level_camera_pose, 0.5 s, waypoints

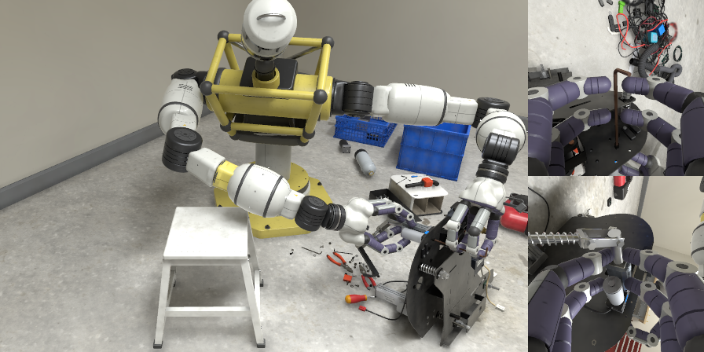R 474 874 1226, 94 29 19, 23 -93 30, 12, tips 29 -15 234, 29 22 234, -29 28 234, -29 -31 234. L 610 845 1050, -31 81 -49, -65 -56 -52, 15, tips 30 21 210, 29 -20 210, -29 -20 210, -29 20 211. Camera 1221, 1 49 87, 100 -2 0
R619719557594529519523407530012t500500500i500500500m500500500r500500500 L652711512469581451435444448015t500500500i500500500m500500500r500500500

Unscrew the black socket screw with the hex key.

R618719556593530520524408530000t501521491i501455473m501468488r499538484 L653709512438533429466407487015i500499500m500499500r500501499
